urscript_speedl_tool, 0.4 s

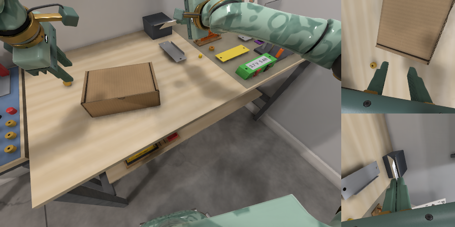R 32 229 557, -47 38 79, -20 -92 33, 0. L -275 250 310, -8 94 34, 22 35 -91, 36. Base. Camera 410, 0 82 57, 100 0 0

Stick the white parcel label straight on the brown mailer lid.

speedl(in_tool([0.001, 0.000, -0.001, 0.00, 0.00, 0.00]), a=5) # right
rq_move(255) # right
speedl(in_tool([-0.001, 0.001, -0.001, 0.00, 0.00, 0.00]), a=5) # left
rq_move(172) # left
set_base([-0.094, 0.023, -0.003])
